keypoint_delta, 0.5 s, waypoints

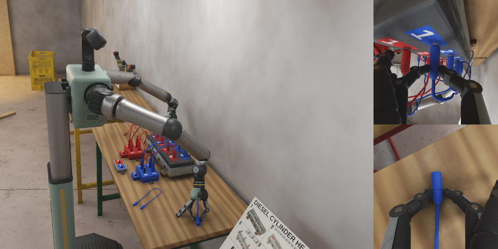R 150 1008 1260, 5 86 -52, -100 3 -5, 16, tips 0 -14 145, 23 101 131, 0 19 147, -23 103 129. L -48 869 1985, -7 55 -83, 100 -2 -9, 10, tips 0 11 143, 23 -77 145, 0 -16 146, -23 -80 144. Base. Camera 1026, 3 38 92, 100 -9 0

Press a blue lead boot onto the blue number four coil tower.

R500505500484501499516500500t500542469i500493505m500444453r500491508 L498510499493502502512501500t500462472i500501500m500555452r500503501 B500500500
